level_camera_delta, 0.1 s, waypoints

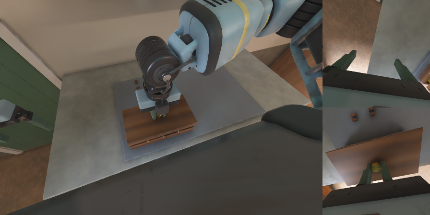R -9 349 191, -1 100 0, 95 0 30, 25. L -422 343 123, 0 100 -1, 95 0 32, 110. Base. Head -19 58. Camera 462, 0 85 53, 100 0 0

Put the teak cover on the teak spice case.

R500509501500500499489 L500500500501500500500 B500499500 E502497
